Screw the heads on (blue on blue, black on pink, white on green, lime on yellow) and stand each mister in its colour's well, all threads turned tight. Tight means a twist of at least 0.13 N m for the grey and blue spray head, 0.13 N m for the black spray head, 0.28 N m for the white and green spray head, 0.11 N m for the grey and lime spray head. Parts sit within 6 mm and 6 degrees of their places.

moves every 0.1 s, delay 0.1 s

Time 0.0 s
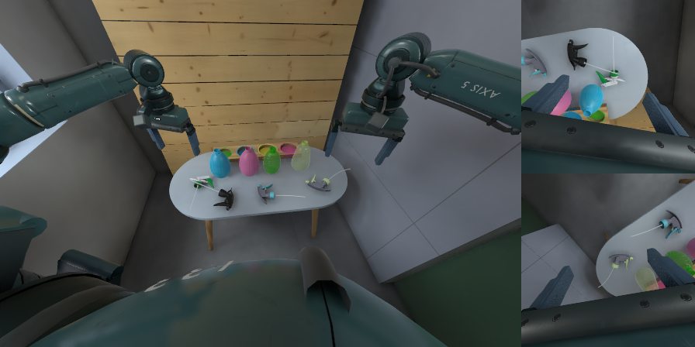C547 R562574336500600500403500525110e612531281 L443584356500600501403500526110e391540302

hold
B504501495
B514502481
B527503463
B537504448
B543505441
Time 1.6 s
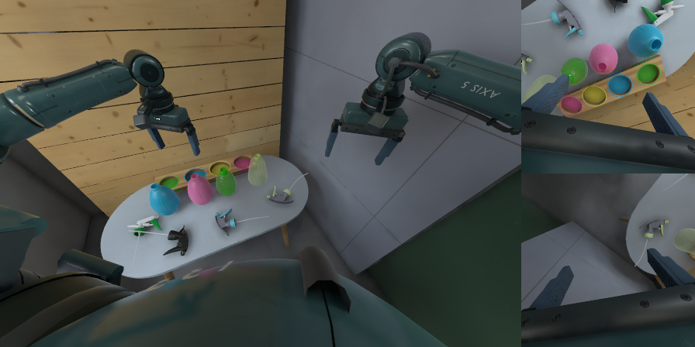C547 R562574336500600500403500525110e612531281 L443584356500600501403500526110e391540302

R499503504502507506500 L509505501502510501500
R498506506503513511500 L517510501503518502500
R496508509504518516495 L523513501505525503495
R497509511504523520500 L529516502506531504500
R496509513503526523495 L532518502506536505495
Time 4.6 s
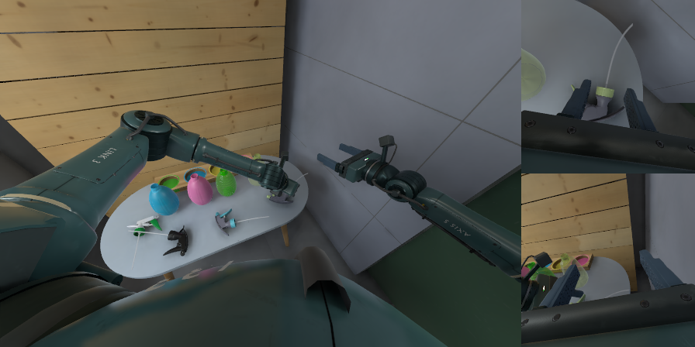C547 R560590364448520583585500553090e624576252 L532632360536579549580500441050e445553328

hold
L500501500
L501505502
L502510504
L502515504500499500500
L501518503
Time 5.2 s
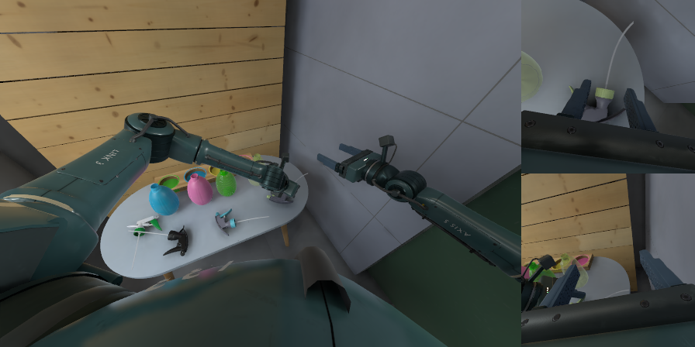C547 R560590364448520583585500553090e624576252 L532635362536579549581500441050e447556328

L500519501
L500516500
L500511500
L500506500
L500503500
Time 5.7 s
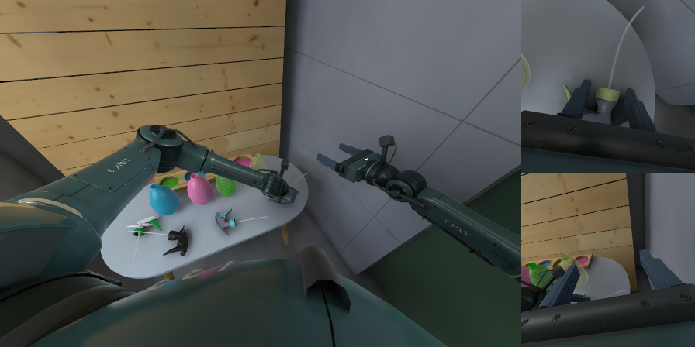C547 R560590364448520583585500553090e624576252 L532644362536579549581500441050e449561327

hold
hold
L500500500500500500460
L500500500500500500460
L500500500500500500460
L500500500500500500460
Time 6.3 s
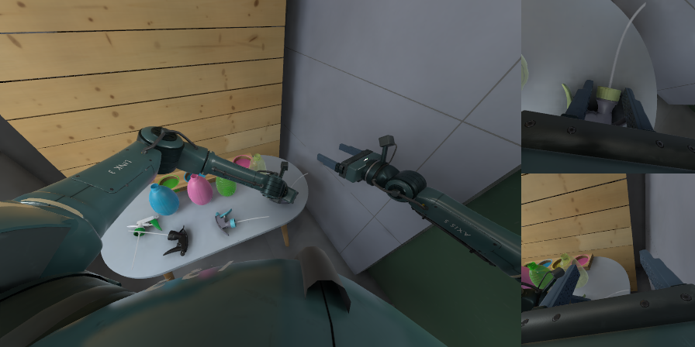C547 R560590364448520583585500553090e624575252 L532644362536579549581500441035e449561327

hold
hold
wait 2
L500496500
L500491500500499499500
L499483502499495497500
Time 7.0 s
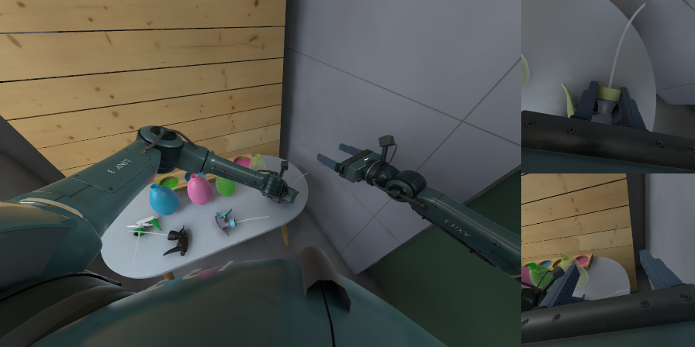C547 R560590364448520583585500553090e624575252 L532642362536579550581499442031e448560327

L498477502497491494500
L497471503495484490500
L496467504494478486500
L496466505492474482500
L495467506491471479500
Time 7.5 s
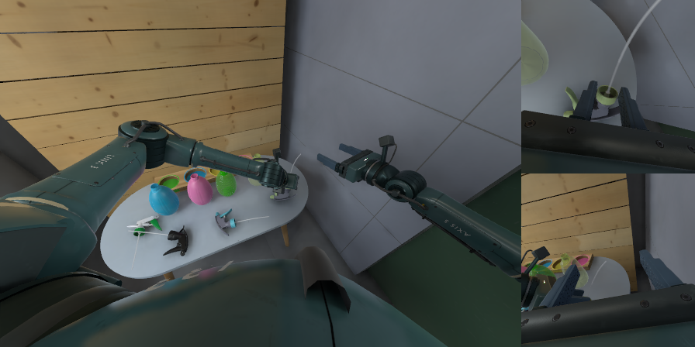C547 R560590364448520583585500553090e624575252 L531626364536576554593475473026e440558327

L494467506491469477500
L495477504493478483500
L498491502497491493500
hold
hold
